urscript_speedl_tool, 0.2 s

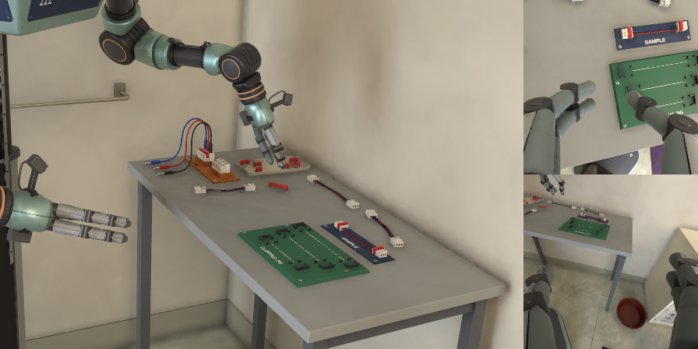R -225 507 1129, 78 33 53, 61 -20 -77, 126, tips 0 -75 146, 12 74 147, -12 74 147. L 71 576 1685, 40 91 3, 27 -9 -96, 34, tips 0 26 146, 12 -25 146, -12 -25 146. Base. Camera 736, 2 34 94, 100 -6 0

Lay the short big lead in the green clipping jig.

speedl(in_tool([0.002, -0.003, 0.000, 0.00, 0.00, 0.00]), a=5) # right
rq_move(0) # right
set_thumb([0.000, 0.000, 0.000]) # right
set_index([0.000, 0.000, 0.000]) # right
set_middle([0.000, 0.000, 0.000]) # right
speedl(in_tool([-0.031, -0.214, 0.071, 0.23, -0.04, 0.06]), a=5) # left
rq_move(187) # left
set_thumb([0.000, 0.000, 0.000]) # left
set_index([0.000, 0.000, 0.000]) # left
set_middle([0.000, 0.000, 0.000]) # left
set_base([0.000, 0.000, 0.00])
